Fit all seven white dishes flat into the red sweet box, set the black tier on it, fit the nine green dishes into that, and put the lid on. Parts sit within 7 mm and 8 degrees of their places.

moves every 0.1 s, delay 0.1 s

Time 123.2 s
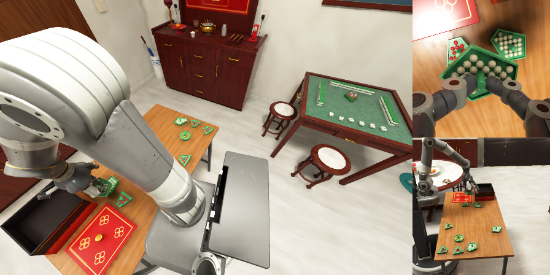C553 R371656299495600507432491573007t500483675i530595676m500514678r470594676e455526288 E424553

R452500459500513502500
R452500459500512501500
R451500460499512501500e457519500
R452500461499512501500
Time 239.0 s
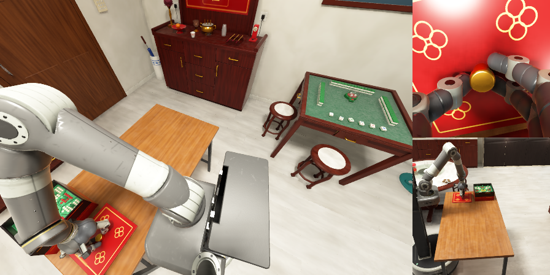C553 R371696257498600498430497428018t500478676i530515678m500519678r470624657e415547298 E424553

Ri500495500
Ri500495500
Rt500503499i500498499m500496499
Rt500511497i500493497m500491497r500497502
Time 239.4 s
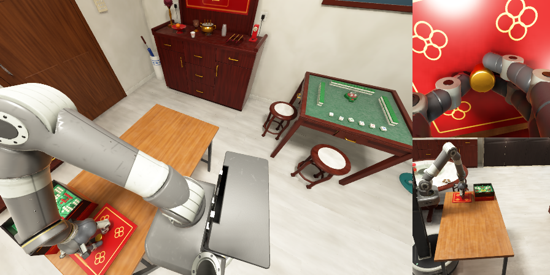C553 R371696257498600498430497428020t500476676i530509678m500520678r470624657e415547298 E424553

Rt500517494i500489494m500486495r500493506
R500493500t500512496i500492496m500490496r500490508
R500480500t500511496i500493497m500489496r500492506
R499466501t500512496i500492497m500488496r500494504
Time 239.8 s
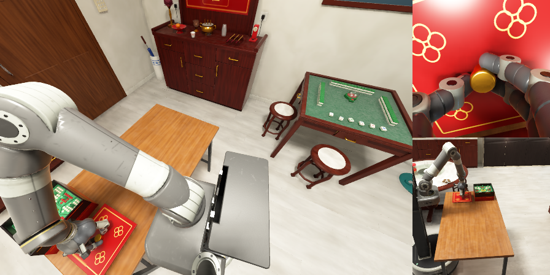C553 R371694257497600498430497428012t500481675i530506676m500517677r470613666e416547298 E424553

R498454501t500513495m500487495
R493447503t500515494i500490496m500486495r500501500e534481507
R486443505m500485494
R476446509500501500500t500516493i500489495m500484494r500503498
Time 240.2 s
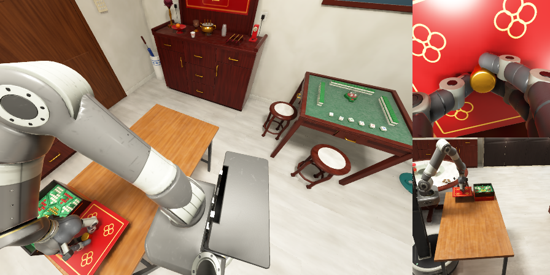C553 R369674258497600499430497428012t500481675i530506676m500516678r470606671e429538300 E424553

R465452512r500499500
R455463516r500497502
R448475520
R444486522500501500500i500490496r500496502
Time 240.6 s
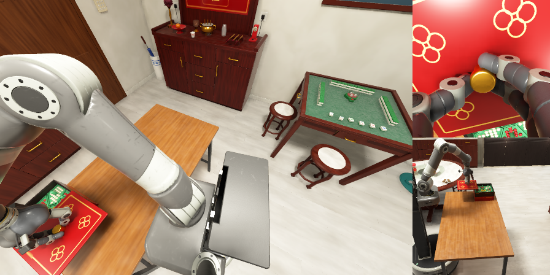C553 R352655264497600498430497429011t500482674i530505676m500516677r470606671e434536302 E424553

R443495522r500499501
R444501521501501501500e462530509
R444506521r500499500
R451511519i500491496r500502498
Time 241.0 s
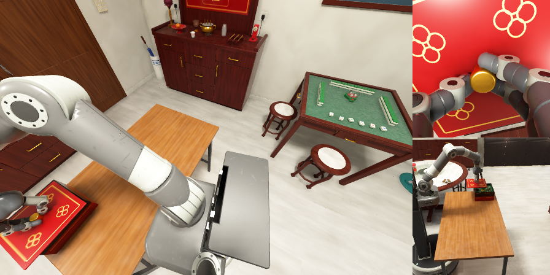C553 R328653274497600499429497430011t500482674i530505676m500516677r470605672e419547306 E424553

R460515515
R472518510501500502500
R484519506
R493515502
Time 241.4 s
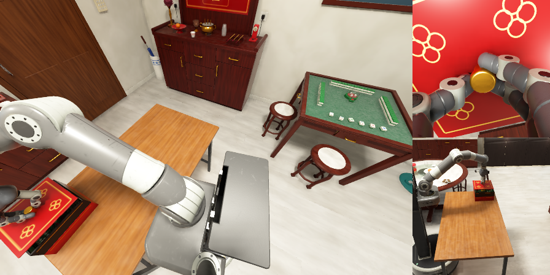C553 R312661280497600500429498430011t500482674i530505677m500516677r470601675e405560307 E424553

R498506501
hold
hold
hold
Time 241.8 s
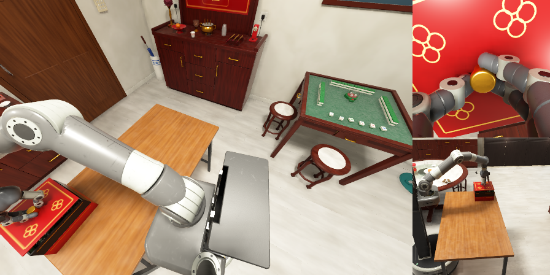C553 R311663280496600500429497430011t500482674i530505677m500516677r470601675e403562307 E424553

R500502499
R500505499501499500500
R500507499
R500506499
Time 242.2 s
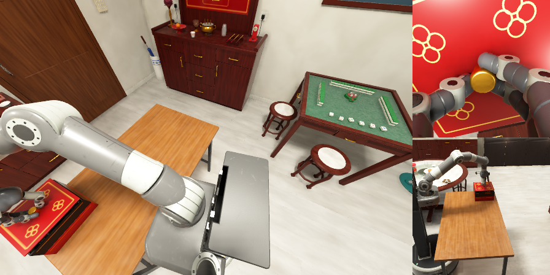C553 R311665280496600501429498429011t500482674i530505677m500516677r470601675e403562307 E424553

R500504500
R500503501
R500503500
R500503500
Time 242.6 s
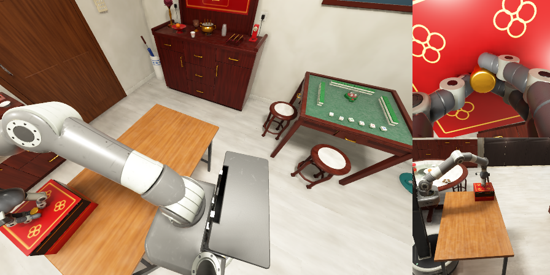C553 R311667280496600501429498429011t500482674i530505677m500516677r470601675e402563307 E424553

R500502500
R501502501
R501502500
hold
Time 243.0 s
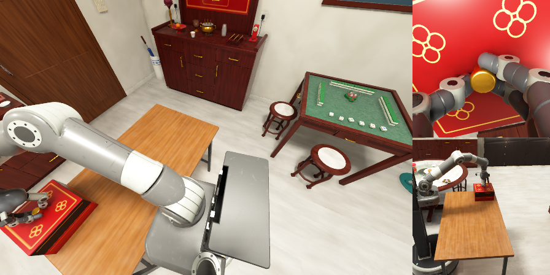C553 R311669280496600501429498429011t500482674i530505676m500516677r470601675e402564307 E424553

R500501500
hold
hold
R500499500
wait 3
R500500500t500509497i500495498m500490497r500504498
Rt500502500i500499500m500498500r500501500
Rt500499500i500501500m500501500
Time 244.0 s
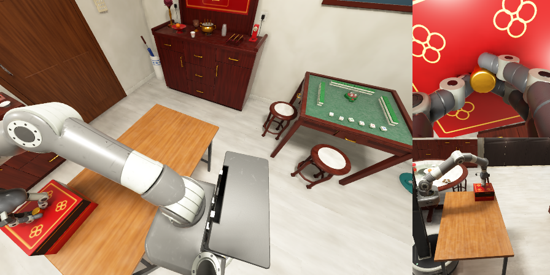C553 R311669280496600501429498429011t500482674i530505677m500516677r470601675e402564307 E424553

Rt500497500i500503500m500502500
Rt500496500i500504500m500503500
Rt500493500i500510500m500506499r500505497
Rt500485501i500520500m500512500r500509495
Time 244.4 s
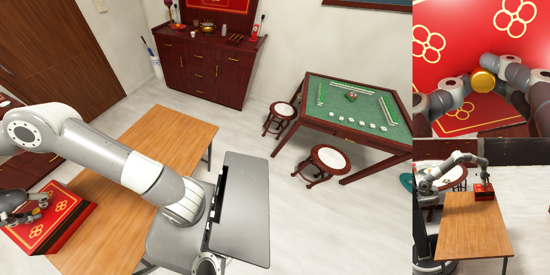C553 R311669280496600501430498429016t500479674i530507677m500519678r470600675e402564307 E424553

Rt500484501i500524500m500509500r500514491
Rt500484501i500514501r500517488
Rt500488501i500505501m500501500r500512491
R500496500t500491501r500508494
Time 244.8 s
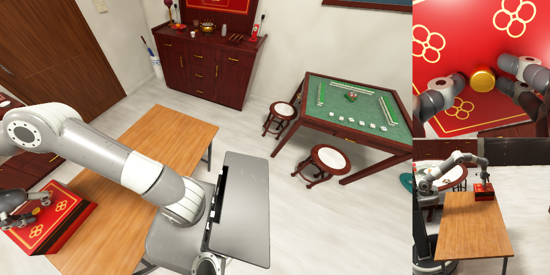C553 R311669280496600501429498429039t500466675i530529677m500529678r470613667e402564307 E424553

R500485500t500495501r500507494
R500471500t500504500r500506495
R501458500t500510500
R501452500t500510500
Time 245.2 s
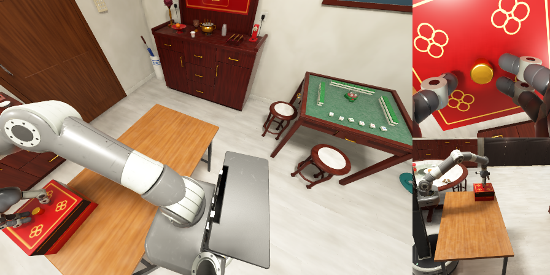C553 R311662280496600501429497429046t500459676i530529678m500529678r470622659e404561306 E424553

R500454500
R500460499
R500469499
R500479500
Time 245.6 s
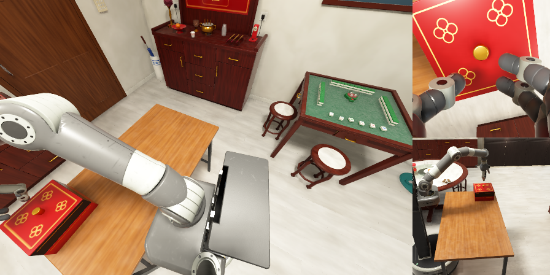C553 R311643280495600501429497429037t500468676i530529678m500529678r470624657e408555303 E424553

R500491501
hold
hold
hold
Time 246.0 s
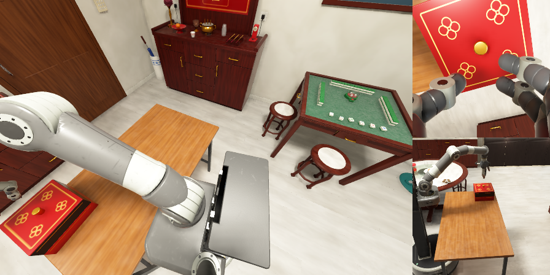C553 R311637280496600501429497429036t500469676i530529678m500529678r470625657e409554302 E424553

hold
hold
hold
hold
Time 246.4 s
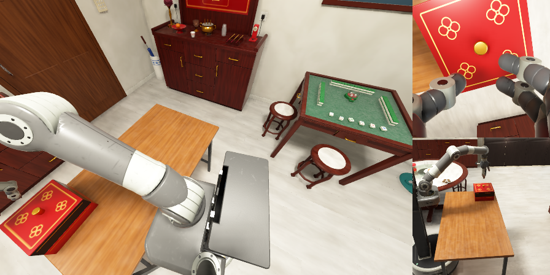C553 R311637280496600501429498429036t500469676i530529678m500529678r470625657e409554302 E424553

hold
hold
hold
hold
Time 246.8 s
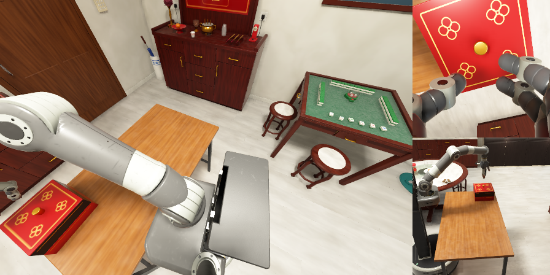C553 R311637280496600501429498429036t500469676i530529678m500529678r470625657e409554302 E424553

done
